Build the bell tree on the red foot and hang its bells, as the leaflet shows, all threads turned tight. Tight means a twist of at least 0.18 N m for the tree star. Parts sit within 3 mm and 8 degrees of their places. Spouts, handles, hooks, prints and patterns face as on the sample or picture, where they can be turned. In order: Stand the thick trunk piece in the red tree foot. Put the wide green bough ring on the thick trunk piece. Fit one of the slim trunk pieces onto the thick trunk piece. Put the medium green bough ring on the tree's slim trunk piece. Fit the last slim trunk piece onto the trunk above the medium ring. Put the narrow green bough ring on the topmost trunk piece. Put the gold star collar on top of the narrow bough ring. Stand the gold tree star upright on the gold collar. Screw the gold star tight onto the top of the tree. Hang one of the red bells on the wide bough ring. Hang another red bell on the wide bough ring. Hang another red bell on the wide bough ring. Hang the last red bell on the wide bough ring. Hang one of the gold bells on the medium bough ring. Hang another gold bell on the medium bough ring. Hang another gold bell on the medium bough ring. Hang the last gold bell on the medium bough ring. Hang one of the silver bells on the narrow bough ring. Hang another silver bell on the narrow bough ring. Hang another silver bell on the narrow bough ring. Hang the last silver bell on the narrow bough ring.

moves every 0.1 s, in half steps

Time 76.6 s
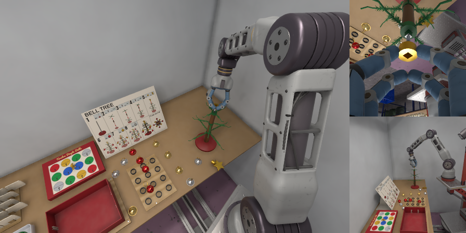C551 R547647384491593463597501478020t518483646i518518647m482507643r482492643e559540325

hold
hold
hold
R499510502499500497500
R501520503500502496500
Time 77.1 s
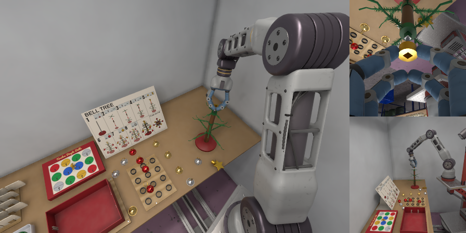C551 R547648384492593463597499478020t518483646i518518647m482507643r482492643e558541326

R501524503
R500524500
R500526500
R500524500
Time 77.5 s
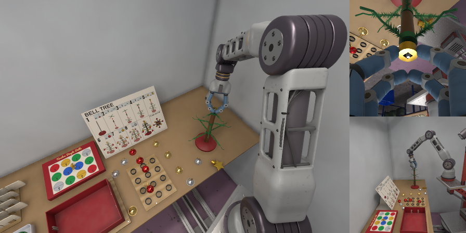C551 R547654384492593463597499477020t518483646i518518647m482507643r482492643e558542328

R500514500
hold
hold
R500502500502504501500
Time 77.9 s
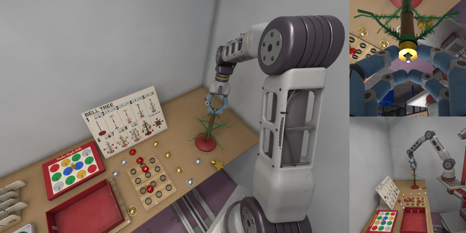C551 R547655384492593463597499477020t518483646i518518647m482507643r482492643e558543329

R500504500500508500500t500507498i500490497
R500504500500512500500t500502499i500497499
R499502502500514500500t500499500i500501500
R500500500500516500500m500501500r500499500
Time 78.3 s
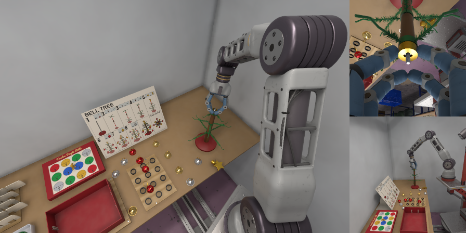C551 R546655384489593464595499468022t518481647i518520647m482507643r482492643e559543329

R497500501500516500500t500499500i500501500m500502500r500498500
R498500499500516500500t500499500
R500500500500516500500t500497500i500503500m500504501r500496501
R500500500500514500500t500494500i500507500m500511502r500490502
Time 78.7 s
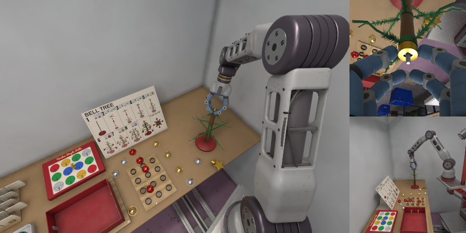C551 R546655384485593466590499457027t518479647i518522647m482510643r482489643e560542329

R499500502500514500500t500493500i500508500m500514503r500486503
R499500502500514500500t500496500i500504500m500513502r500488502
R500500500500514500500t500498500m500509502r500492502
R498500499500512500500r500495501
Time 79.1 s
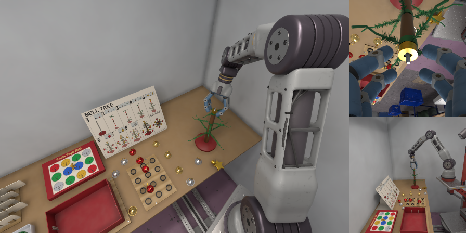C551 R546655385482593468586499448038t518474647i518527647m482525646r482476646e561542328

R498500499500510500500
hold
Rm500501500
hold
hold
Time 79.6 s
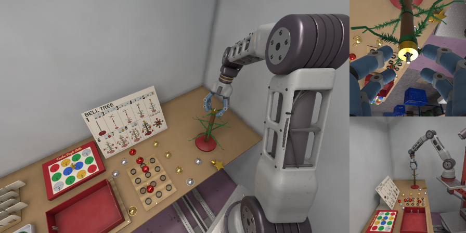C551 R546655384481593468584499445038t518473647i518527647m482526647r482474647e561542327

R504480509
R511460517
R524442519501498498500
R537440515504492493500t500499500i500501500m500502500r500498500
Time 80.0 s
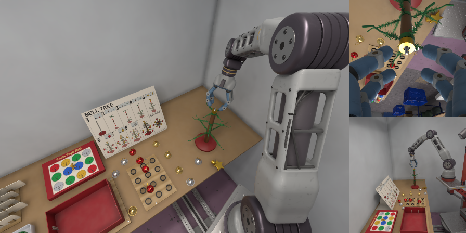C551 R549646388482593469584498446038t518473647i518527647m482527647r482474647e562541326

R562470490513480480500t500495500i500504500m500505500r500495500
R581512462520466467500t500494500i500506500m500506500r500493500
R590532450524454463500t500495500m500505500r500495500
R591538453526446464500
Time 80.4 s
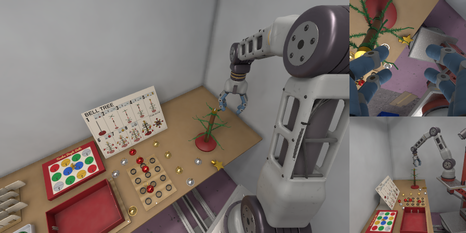C551 R567648381510598482594485469049t518467647i518532647m482532647r482468647e562535316

R587550460527440471500
R580566468523438478500
R569584473519436485500
R558596472515434492500
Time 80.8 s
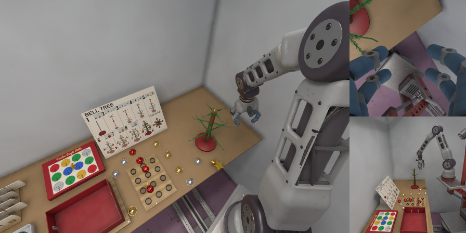C551 R584663376525597506596474510050t518467647i518533647m482533647r482467647e564531309

R547608471511436501500
R535614469508442506500
R515618463507446517500
R496618452506448528500
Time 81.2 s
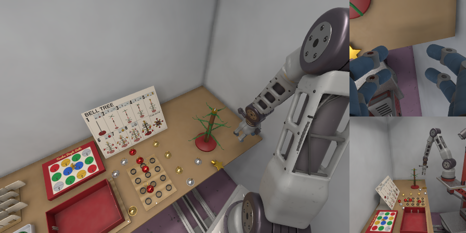C551 R589687369511597520586481547050t518467647i518533647m482533647r482467647e573537319

R489616449508452532500
R481610447511454535500
R469600443514456541500
R457586436518460548500
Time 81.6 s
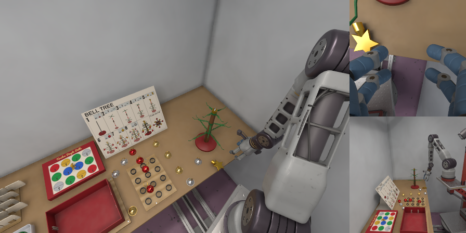C551 R582709357476594526569497573050t518467647i518533647m482533647r482467647e592553335

R451566434523466551500
R451548435528470553500
R456530447534476552500
R464520465535484546500
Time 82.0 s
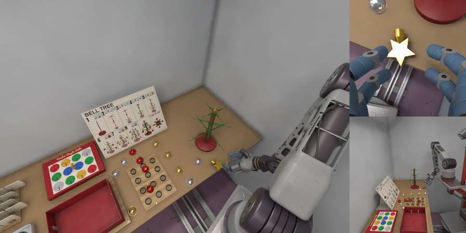C551 R572717346442574534554503584050t518467647i518533647m482533647r482467647e621578340

R468518488524492531500
R471520503514498516500
R481514506508500506500
hold
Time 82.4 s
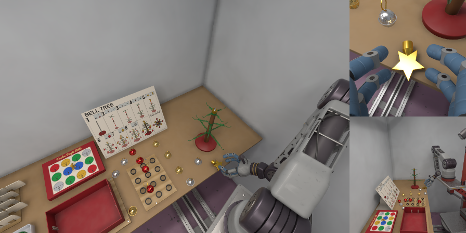C551 R566720345431559541551500586050t518467647i518533647m482533647r482467647e629593341

hold
hold
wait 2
R490510506502498501500
R478520511504498502500
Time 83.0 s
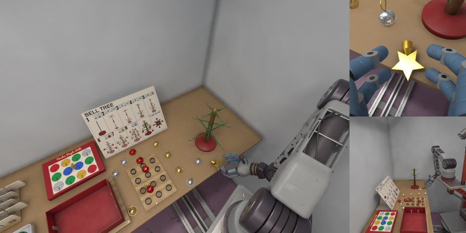C551 R566720345431559541551499586050t518467647i518533647m482533647r482467647e629594342

R472524515504500502500
R474524515t500502500i500498500m500498500r500502500
R475522514502500501500t500506500i500494500m500495500r500505500
R478518511t500509500i500491500m500491500r500509500
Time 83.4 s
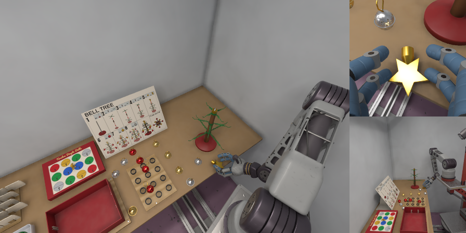C551 R560726349430558542550498587046t518469647i518531647m482531647r482469647e624601349

R487510507t500510500i500489500m500489500r500511500
Rt500502499i500497499m500497499r500502499
Rt500506498i500492498m500492498r500507498
Rt500503500i500497500m500497500r500502500
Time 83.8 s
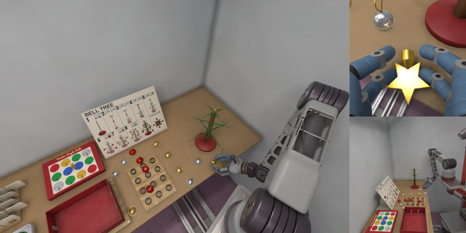C551 R558727349430557542550498587029t518477646i518523646m482523646r482476646e622603351

Ri500496501m500500501r500500501
Rt500498500i500501500m500499500
Rt500501499i500496498m500494498r500506498
Rt500505498i500491496m500489496r500511496
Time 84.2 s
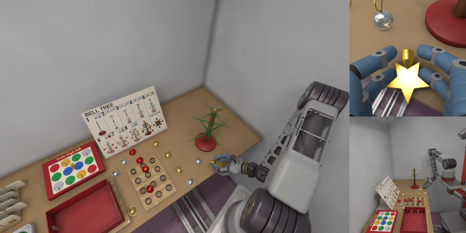C551 R558727349430557542550498587024t518479646i518519646m482522646r482476647e622603351

Rt500506498i500491497m500489496r500512496
hold
Rm500490497
R501496498
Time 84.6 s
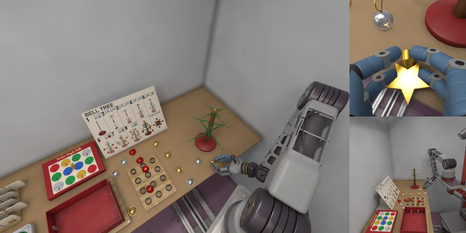C551 R558727349430557542550498587010t518485644i518511643m482521646r482478646e622603351

R501480494
R504460488503500499500
R524446493509496491500
R550442504518490483500
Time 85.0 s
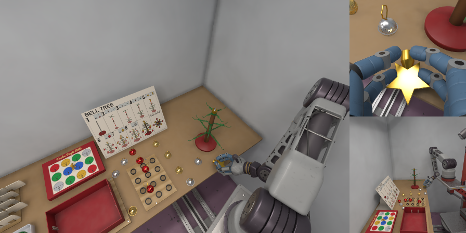C551 R560720348431558543549494587010t518485644i518511643m482521646r482478646e624595347

R583458523529480470500
R606480540534474461500
R618492547535470455500
R621494546534468452500
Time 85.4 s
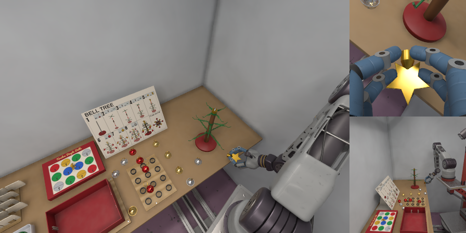C551 R581714355439564546528463589010t518485644i518511643m482521646r482478646e628580335

R620492543532466452500
R612488541531464451500
R592478540528460451500
R571466537527456453500
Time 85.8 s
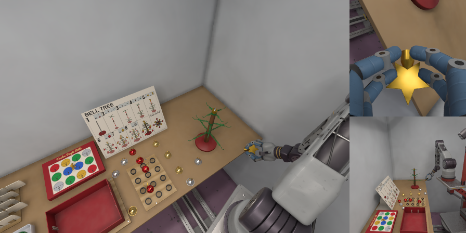C551 R602713363449572547493442581010t518485644i518511643m482521646r482478646e629572328

R541452533528452456500
R515442531528448460500
R487432529526444464500
R465422527526444468500
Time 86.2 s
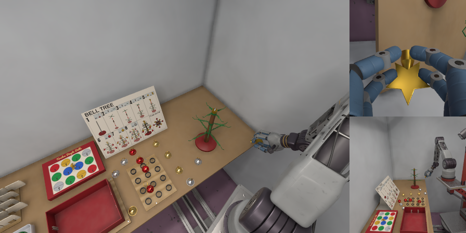C551 R609700371455577545443437552010t518485644i518511643m482521646r482478646e620560324

R440414523527442474500
R425412522528440477500
R413410519530440477500
R407408517529440479500
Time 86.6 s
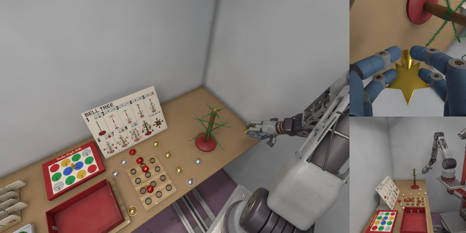C551 R594682375451577541418444508010t518485644i518511643m482521646r482478646e603546320

R409408518531442480500
R411410518534442479500
R413410519535442480500
R415412519535442480500
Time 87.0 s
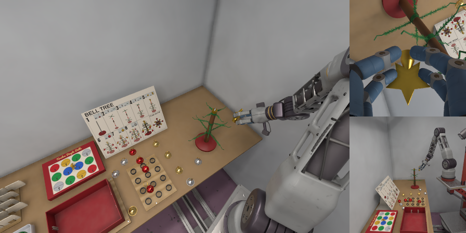C551 R577665378447576538416459466010t518485644i518511643m482521646r482478646e585534310

R420414519535442480500
R420416519535444480500
R424426519534448482500
R433444516531454485500
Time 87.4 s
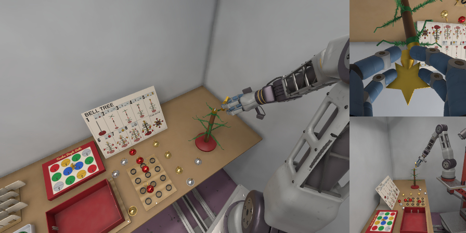C551 R558645382443575534438488423010t518485644i518511643m482521646r482478646e574528300

R455482512521468491500
R477516506512484495500
R492524502505494498500
R498510499502498501500
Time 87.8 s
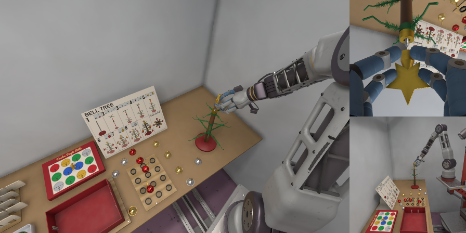C551 R551645384442575533451500413010t518485644i518511643m482521646r482478646e572529301

hold
hold
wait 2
R499510502
R499518502501500498500
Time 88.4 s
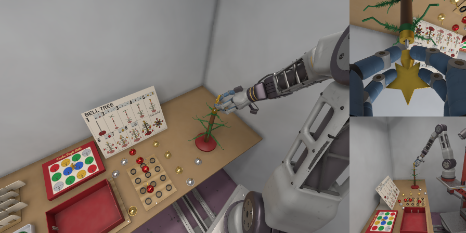C551 R551645384441574533451500413010t518485644i518511643m482521646r482478646e572529302

R499524502
R500520500
R500514500
hold
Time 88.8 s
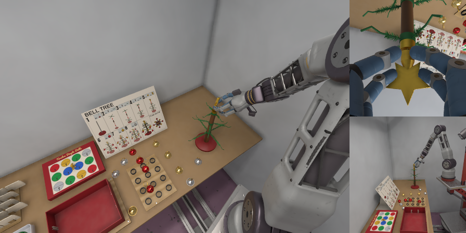C551 R551649384442574533451500413010t518485644i518511643m482521646r482478646e573530305

hold
R498500499500514500500
R497500496500528500500
R497500494500536500500
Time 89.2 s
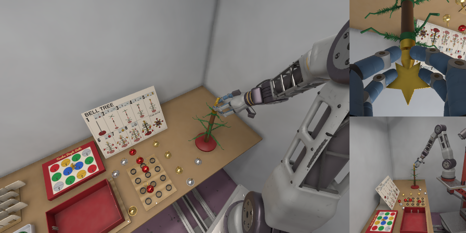C551 R551649384445574539442500418010t518485644i518511643m482522646r482478646e571529302

R494500494500540500500
R494500494500540500500
R494498494500538500500
R497500496500524500500t500497501i500504501m500494498r500505498
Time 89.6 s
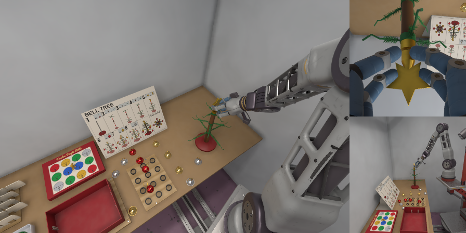C551 R550649383458574552422500438010t518485644i518511643m482522646r482479646e567526295

Rt500490502i500513503m500501500r500498500
Rt500487503i500518504m500507501r500493501
Rt500489502m500507501r500492501
Rm500506501
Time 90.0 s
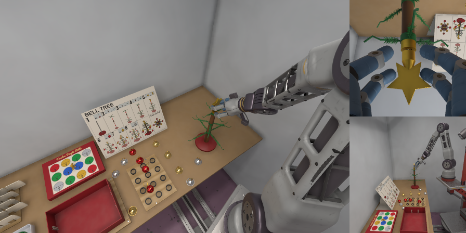C551 R550649383460574554420500441037t518473647i518526647m482527647r482473646e567526294

Rm500503500
Ri500502500m500501500r500499500
hold
hold
R510494485t500497500i500503500m500503500r500497500
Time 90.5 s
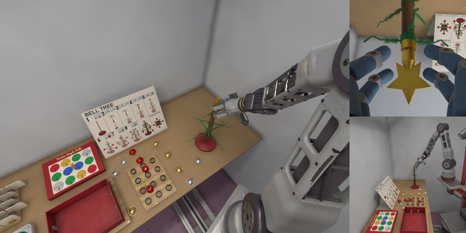C551 R550649383460574554420500440043t518470647i518530647m482530647r482470647e567526294

R521486468t500495500i500505500m500505500r500494500
R536480462501504498500t500495500r500495500
R546480472501508494500
R560480502504520488500
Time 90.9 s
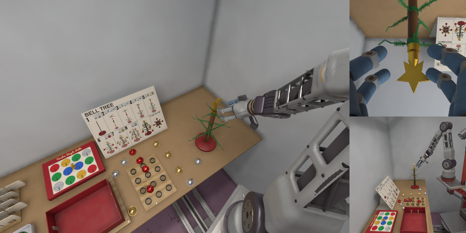C551 R559645377465575556417503444053t518465647i518534647m482534647r482466647e567524285

R571480533507530483500
R574478548509536480500
R577476547509538480500
R579480535501542480500
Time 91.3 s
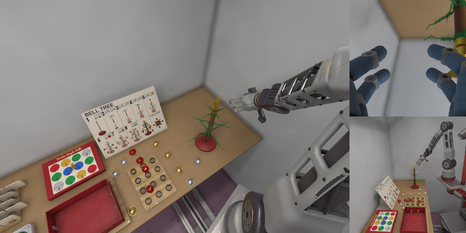C551 R573641386488574566408516464053t518465647i518534647m482535647r482465647e567524283

R582484525492546480500
R576478527489544478500
R566474533486538475500
R540476530483526480500
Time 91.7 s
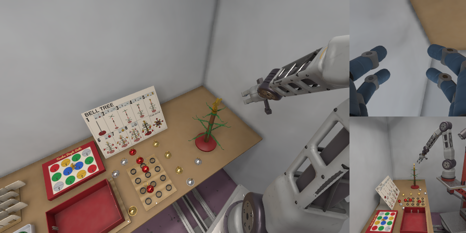C551 R592637392522579558405532493053t518465647i518534647m482535647r482465647e566524285

R511484526480512487500
R485492528479500493500
R465498536478490499500
R450496548474480502500
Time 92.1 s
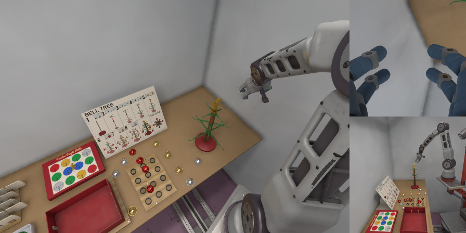C551 R589636397525585547407534488053t518465647i518534647m482535647r482465647e565526292

R435494558469474506500
R420498557465470515500
R411506544460470524500
R411510518454474535500
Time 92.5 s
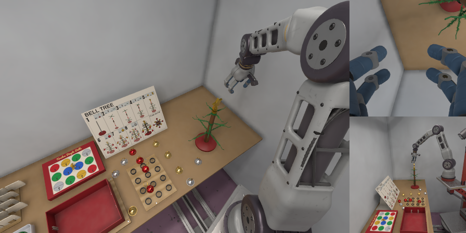C551 R570636408505597523409515460053t518465647i518534647m482535647r482465647e564531307

R417510494450480539500
R428500478452484543500
R435498473455486542500
R453512477466490534500
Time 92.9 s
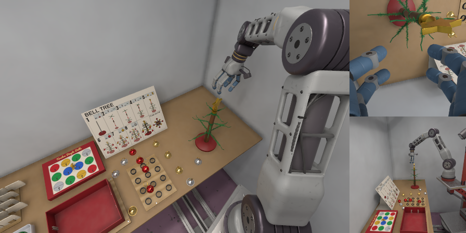C551 R554636403476596489416474452053t518465647i518534647m482535647r482465647e565538321

R468536488479494523500
R488546493489496512500
R497544496
R501528498
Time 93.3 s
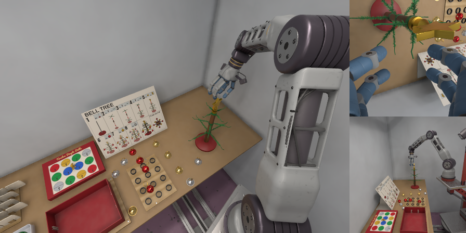C551 R551644401469593481420464452053t518465647i518534647m482535647r482465647e566543329

hold
hold
hold
hold
R518498500
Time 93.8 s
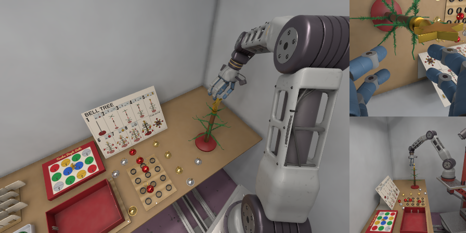C551 R551645401469593481420464452053t518465647i518534647m482535647r482465647e566543329

R533498497
R542498481
R540500462
R540500451
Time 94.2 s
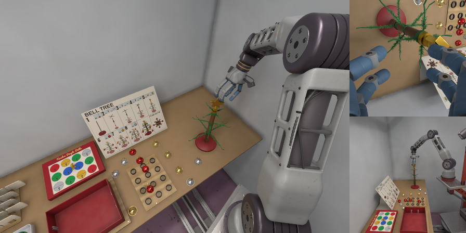C551 R560645396469593482420464452053t518465647i518534647m482535647r482465647e569541326

R533500447
R521500443
R509500441i500501500
R485500451
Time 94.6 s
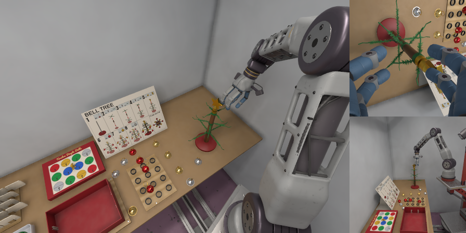C551 R563645384469593482420464452053t518465647i518534647m482534647r482465647e571536318

R464500465
R450502492m500502500
R447502515m500503500
R454500536m500504500
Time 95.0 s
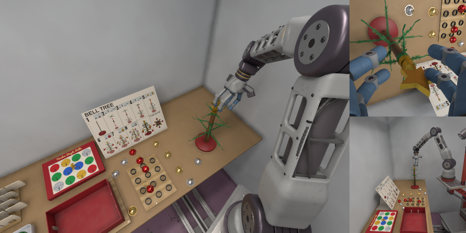C551 R553645384469593482420464452054t518465647i518535647m482533646r482465647e567535316

R463500548
R470500557
R476500558
R495500556
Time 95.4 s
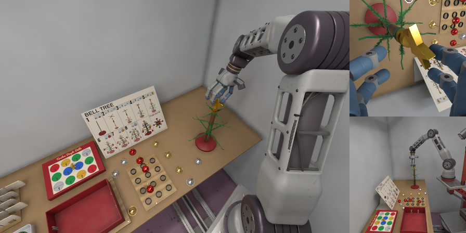C551 R547645395469593481420464452054t518465647i518535647m482537647r482465647e565539324

R516502551m500498500
R536500535
R548500512i500497499
R551500484
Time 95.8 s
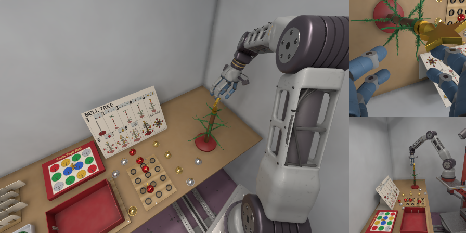C551 R555645401469593481420464452057t518465647i518538647m482535647r482465647e567543329

R547500462i500495499
R538498450
R531500446
R521502443
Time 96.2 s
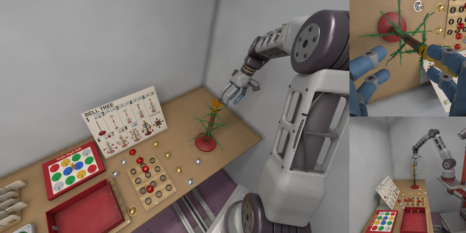C551 R563645390469593482420464452052t518465647i518533646m482535647r482465647e571539323

R509500441i500501500
R483500450i500502501
R464500465
R450502492
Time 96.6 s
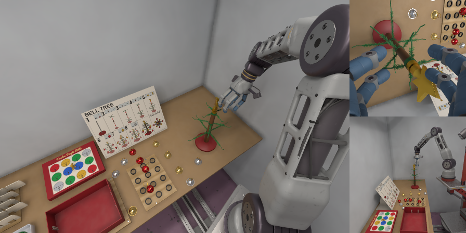C551 R559645381469593482420464452054t518465647i518535647m482533646r482465647e569534315

R449500516m500503501
R454500536
R462500550m500504501
R470502557
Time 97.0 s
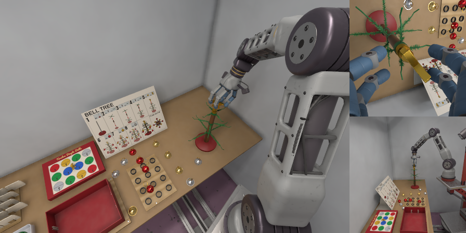C551 R550645390469593481420464452054t518465647i518535647m482537647r482465647e566537319

R475500557
R487500550
R502500539m500499499
R506500523m500498499
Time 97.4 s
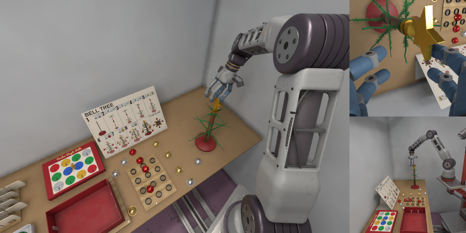C551 R548645399469593481420464452055t518465647i518537647m482536647r482465647e565541327

Ri500498499
hold
hold
Ri500497499
